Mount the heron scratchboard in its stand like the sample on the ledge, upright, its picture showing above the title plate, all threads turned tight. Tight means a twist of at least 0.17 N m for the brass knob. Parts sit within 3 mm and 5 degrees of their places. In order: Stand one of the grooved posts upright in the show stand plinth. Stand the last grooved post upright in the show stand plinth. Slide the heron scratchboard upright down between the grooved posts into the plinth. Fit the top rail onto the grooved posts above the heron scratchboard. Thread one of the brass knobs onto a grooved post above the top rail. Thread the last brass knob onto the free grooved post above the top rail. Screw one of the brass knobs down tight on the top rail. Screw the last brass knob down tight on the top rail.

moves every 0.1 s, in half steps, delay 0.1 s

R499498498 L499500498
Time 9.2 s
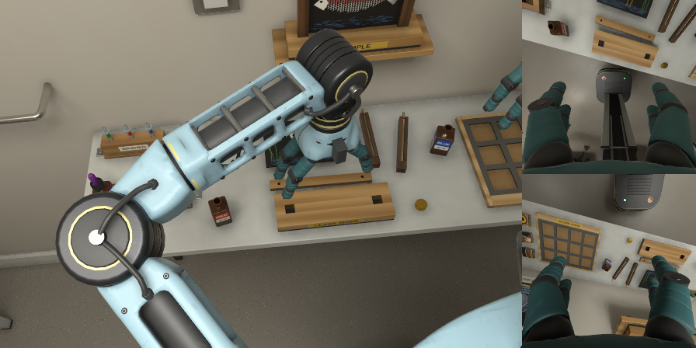C559 R597641362500600500405500468112t519434631i519566631m481566631r481434631e653579310 L514651341500600500595500532112t519566631i519434631m481434631r481566631e455608294

B501502494
B504506480
R499500496 B507512461
B510517447
B511519441
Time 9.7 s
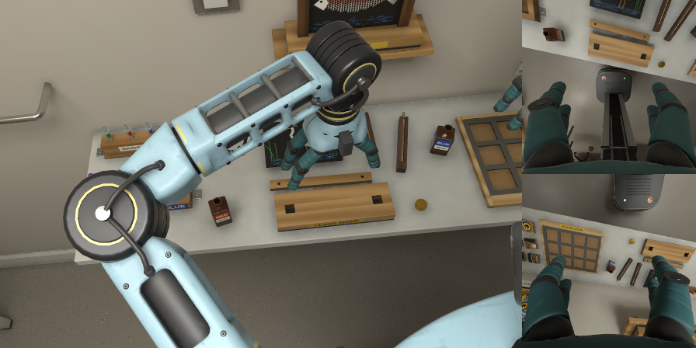C559 R602641360500600500403500475112t519434631i519566631m481566631r481434631e653579306 L518651345500600500597500525112t519566631i519434631m481434631r481566631e455608301

B511517445
L499498496 B508513457
B504507476
hold
hold
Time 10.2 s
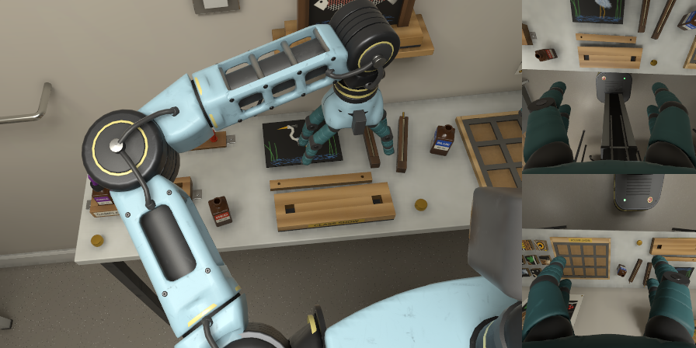C559 R609641355500600500401500490112t519434631i519566631m481566631r481434631e653579292 L524651353500600500599500510112t519566631i519434631m481434631r481566631e456608320

hold
hold
hold
hold
hold
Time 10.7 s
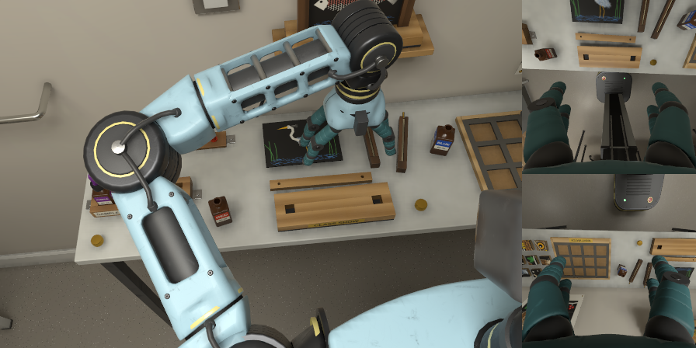C559 R610641355500600500401500490112t519434631i519566631m481566631r481434631e653579292 L525651352500600500599500511112t519566631i519434631m481434631r481566631e456608320

hold
R504504499501500504500t500507500i500493500m500493500r500507500
R508512504501500508500t500512500i500488500m500488500r500512500
R518524508504500518500t500511500
R528536513505502526500t500511499i500489499m500489499r500511499
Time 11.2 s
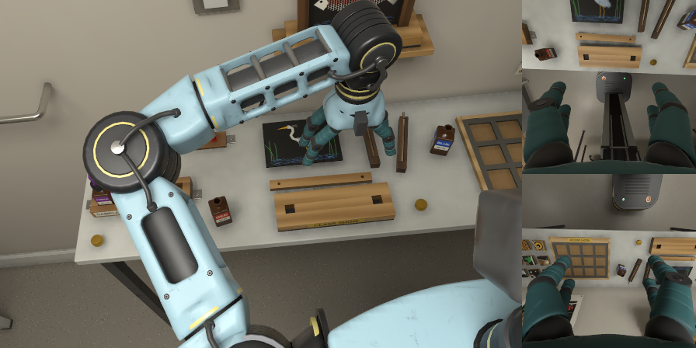C559 R611643356496600500401496490095t519445631i519556632m481556632r481444632e655581292 L525651352500600500599500511112t519566631i519434631m481434631r481566631e456608320

R544552520508502540500t500511500i500489500m500489500r500511500
R554568525509502548500t500511500i500489500m500489500r500511500
R561582531513502557500t500512500i500488500m500488500r500512500
R558590534514502559500t500512500i500489500m500489500r500511500
R537592535511502552500t500512500i500489500m500489500r500511500
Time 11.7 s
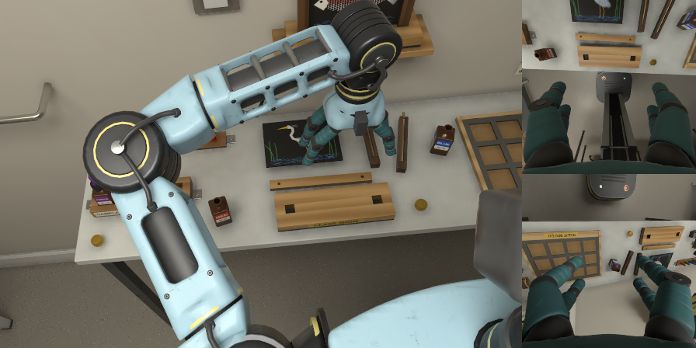C559 R620655361466594506406466490067t519459631i519543631m481543631r481457631e668599288 L525651352500600500599500511112t519566631i519434631m481434631r481566631e456608320

R510590537509502541500t500512500i500488500m500488500r500512500
R475582535507500525500t500511500i500488500m500488500r500512500e513624529
R449576534506502511500t500505500i500489500m500489500r500511500e498670541
R417568535502504495500t500504500i500495500m500495500r500506500e474692567
R390560537499504481500t500503499i500497499m500497499r500503499
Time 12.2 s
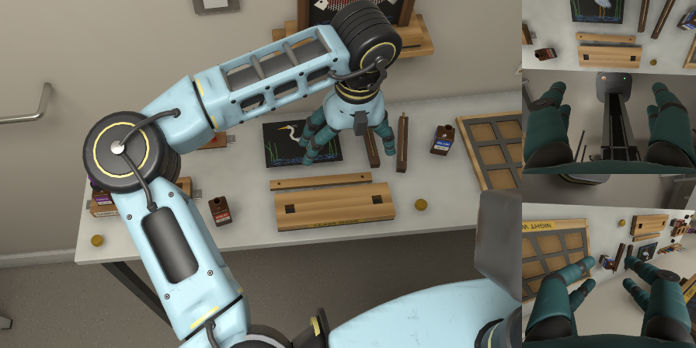C559 R618673369444582511417445488037t519474631i519527631m481527631r481473631e675628290 L525651352500600500599500511112t519566631i519434631m481434631r481566631e456608320

R365554540500502472500t500508499i500491498m500491498r500509498
R353550540501502468500t500501500i500498500m500498500r500502500
R350550539500502466500
R351550536500504466500
R355550535500502466500
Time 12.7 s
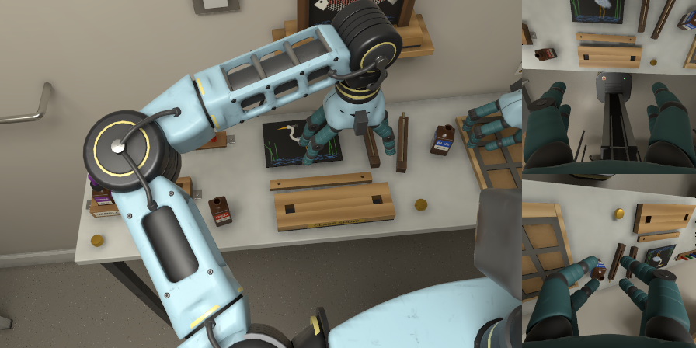C559 R591685377461592510408462490030t519477631i519523631m481523631r481477631e660656311 L525651352500600500599500511112t519566631i519434631m481434631r481566631e456608320

R360552535501502468500r500499500
R367556537499502468500
R376558540499504468500
R391558541500504470500
R408556541500502472500
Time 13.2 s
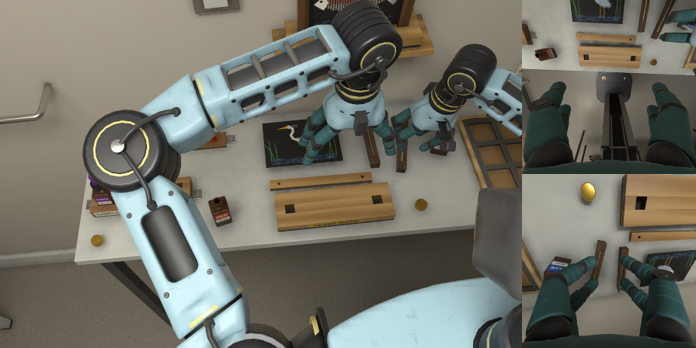C559 R561698386485599508401486492031t519476631i519524631m481524631r481476631e626661334 L525651352500600500599500511112t519566631i519434631m481434631r481566631e456608320

R430548537502502476500
R452540531501502480500
R470528524501502487500
R484520514
R495510508500502496500
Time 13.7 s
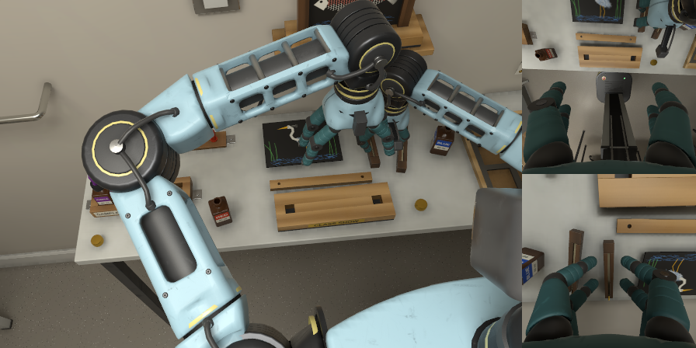C559 R550706392498600508400499492031t519476631i519524631m481524631r481476631e610658338 L524651352500600500599500511112t519566631i519434631m481434631r481566631e456608320

R499506503
hold
hold
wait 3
R503498497
hold
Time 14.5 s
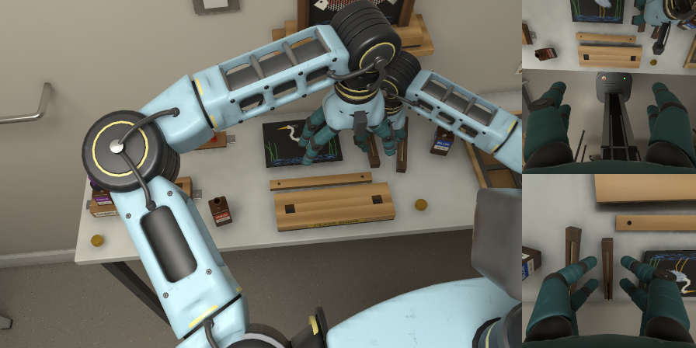C559 R549707393500600508400500493031t519476631i519524631m481524631r481476631e608658338 L524651352500600500599500511112t519566631i519434631m481434631r481566631e456608320

hold
R500498496
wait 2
R501498497
R501500497
R501506497
R501516497
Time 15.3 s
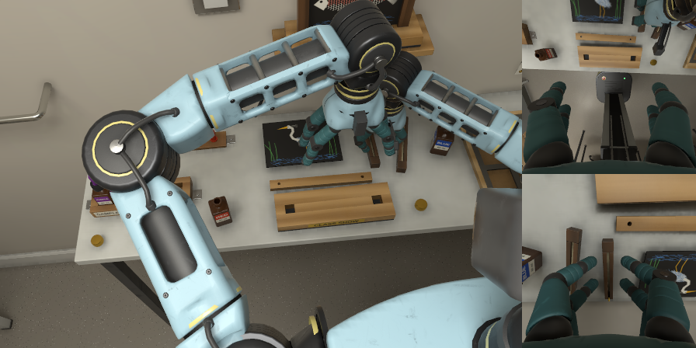C559 R550708393500600508400500493031t519476631i519524631m481524631r481476631e608658338 L524651352500600500599500511112t519566631i519434631m481434631r481566631e456608320

R503532497
R503546497500498500500
R503552497
R501548497
R501536497
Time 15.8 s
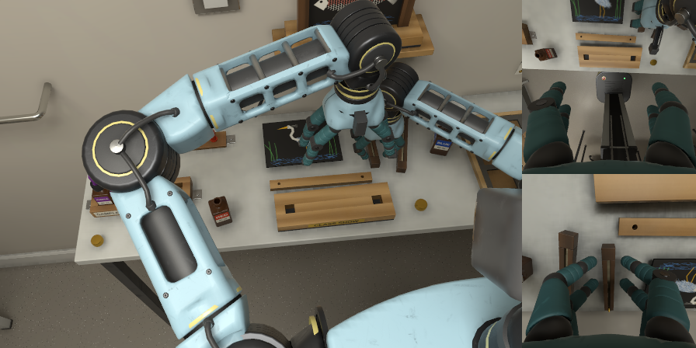C559 R550715393500600508400500492031t519476631i519524631m481524631r481476631e608660337 L525651352500600500599500511112t519566631i519434631m481434631r481566631e456608320

R501522497503500501500
R501510497
R501504497
R501502497
hold
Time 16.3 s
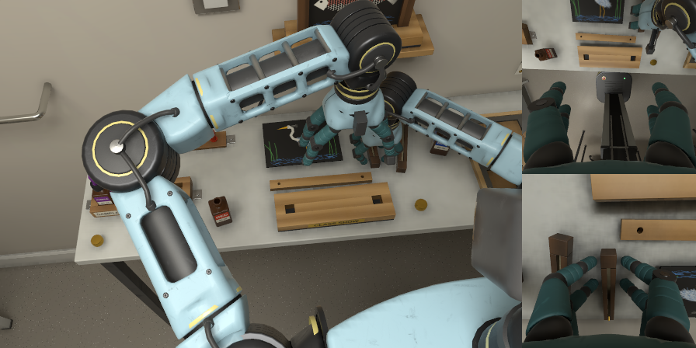C559 R550719393499600509400500492031t519476631i519524631m481524631r481476631e607662336 L525651352500600500599500511112t519566631i519434631m481434631r481566631e456608320

hold
hold
Rt500505500i500495500m500495500r500505500 Lt500494500i500506500m500506500r500494500
Lt500488500i500512500m500512500r500488500
Rt500505500i500495500m500495500r500505500 Lt500488500i500512500m500512500r500488500
Rt500505500i500494500m500494500r500505500 Lt500489500i500511500m500511500r500489500
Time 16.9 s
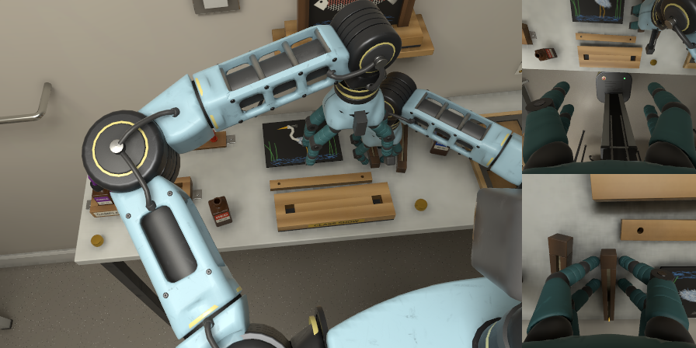C559 R550720393499600509400500492022t519481631i519520631m481520631r481480631e607662336 L524651352500600500599500511096t519556631i519443631m481443631r481557631e456608320

Rt500505500i500495500m500495500r500505500 Lt500489500i500511500m500511500r500489500
Rt500505500i500495500m500495500r500505500 Lt500489500i500511500m500511500r500489500
Rt500501499i500498499m500498499r500501499 Lt500489500i500511500m500511500r500489500
Rt500510496i500484494m500484494r500515494 Lt500489500i500511500m500511500r500489500
Rt500518491i500471485m500471485r500528486 Lt500489500i500511500m500511500r500489500
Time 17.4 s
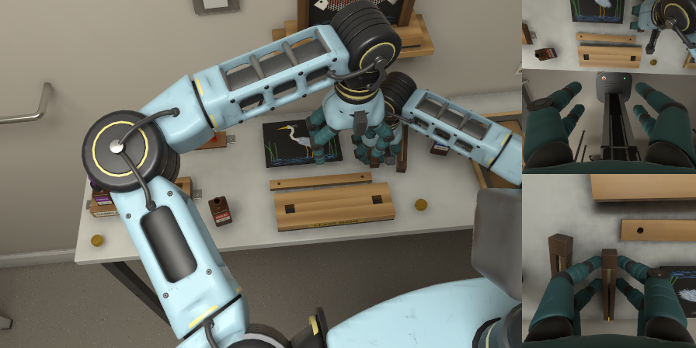C559 R550720393499600509400500492017t519484631i519517632m481517632r481483631e607662336 L525651352500600500599500511069t519542631i519457631m481457631r481543631e456608320

Rt500525487i500463477m500464477r500536478 Lt500489500i500511500m500511500r500489500
Rm500465478 Lt500489500i500512500m500512500r500488500
Rt500523488 Lt500495500i500511500m500511500r500489500
Lt500495500i500505500m500505500r500495500
Rr500534479 Lt500498499i500502499m500502499r500498499
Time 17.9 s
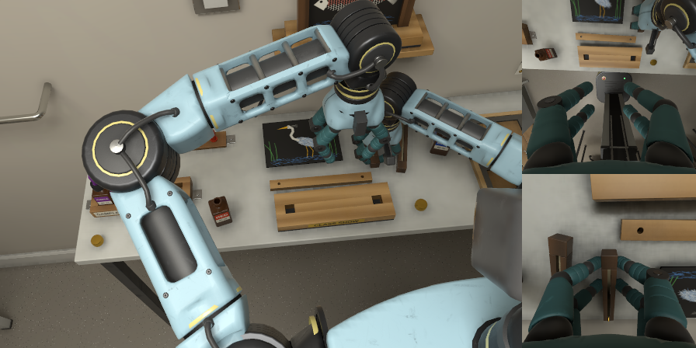C559 R550720393499600509400500492013t519486630i519515631m481515631r481485631e607662336 L524651352500600500599500511039t519528631i519472632m481472632r481528632e456608320

Lt500493498i500507498m500507498r500493498
Lt500499500i500502500m500502500r500498500
hold
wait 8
R501492497
R501484497
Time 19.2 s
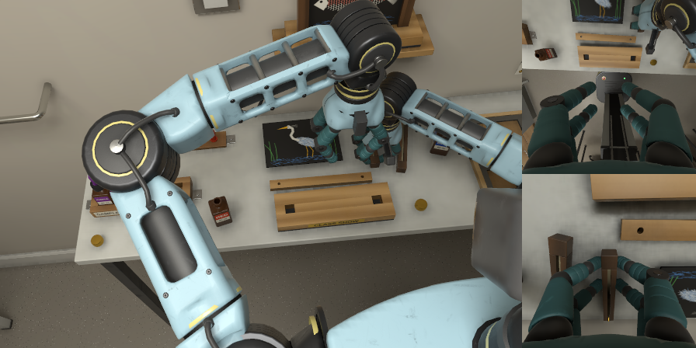C559 R550720393499600509400500492013t519486630i519515631m481515631r481485631e608662336 L524651352500600500599500511034t519525631i519475631m481475631r481525631e456608320

R501466497
R506450498 L501500497
R522434500501496502500 L505504502499494498500
R543426501501492504500 L512508508499486496500
R575426502502486506500 L524518519496472495500
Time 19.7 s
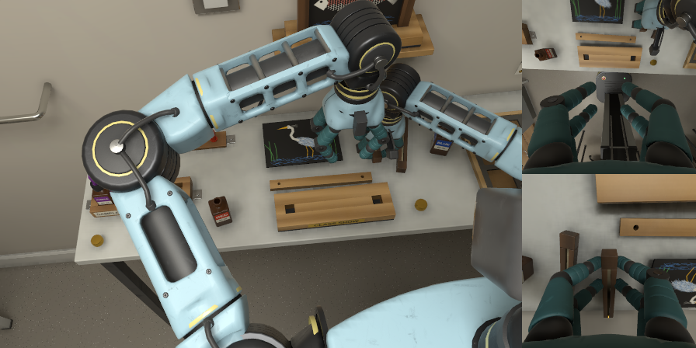C559 R551713393499600509400500492013t519486630i519515631m481515631r481485631e610660337 L525651352500600500599500511034t519525631i519475631m481475631r481525631e456608320

R603432500505478509500 L538526526495460491500
R615442493509468512500 L550538537492448490500
R609458478512458515500t500522489m500477484r500523485 L555544544489438489500
R573484456515450518500 L558548547487432488500
R532510437518442519500 L559548549487430488500
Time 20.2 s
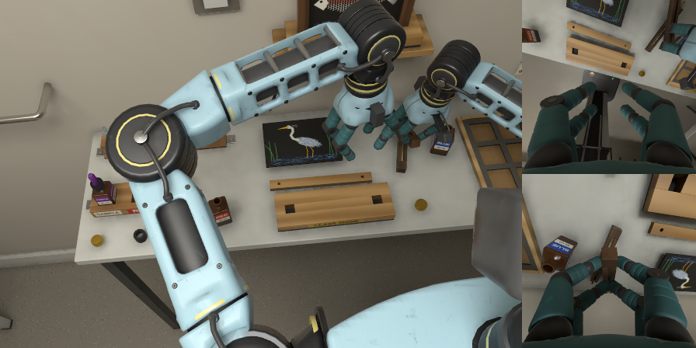C559 R569699392490599513404493475013t519486630i519515631m481505627r481495627e631658334 L532657359506600496592496539034t519525631i519475631m481475631r481525631e462611324

R495532423523436521500 L559548549485430489500
R476540419527434522500 L557546549485432489500
R481528420532432522500 L554544546483436489500
R492504422536434521500 L547540540486444490500
R498474426536438521500 L536530529489458493500
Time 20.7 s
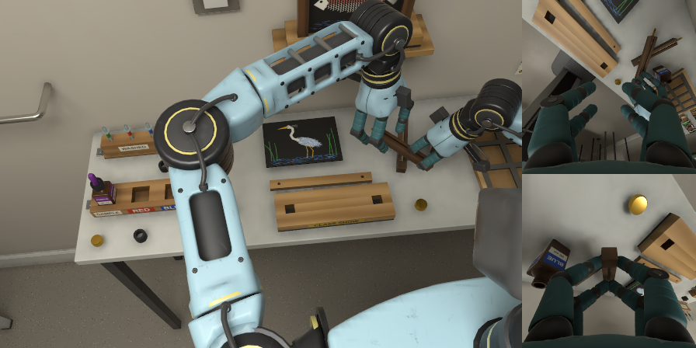C559 R571704377466592521429489430013t519486630i519515631m481505627r481495627e652661317 L546668370519598489558498581034t519525631i519475631m481475631r481525631e475618330

R498456430532448518500 L524520519494470496500
R492454445526462512500 L512508508497484497500
R487464460516474509500 L503504503499492498500
R488478479508486505500
R491490488
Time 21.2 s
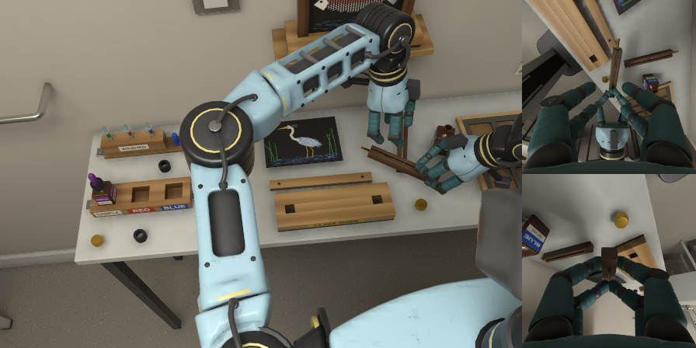C559 R570697365449583525455499411013t519486630i519515631m481505627r481495627e661656309 L550672374523597489544500590034t519525631i519475631m481475631r481525631e478620331

hold
R499498496
hold
R499498498
hold
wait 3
